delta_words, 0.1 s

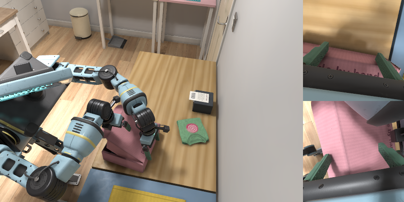R -129 853 668, 24 92 32, 94 -13 -32, 110. L 44 966 629, 22 97 -9, -34 -1 -94, 110. Base. Camera 1813, 3 71 70, 100 -4 0

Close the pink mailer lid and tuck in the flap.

R right 2 down 6 near 1 tipnear 1 tipright 2 close 1 L right 0 B500500500
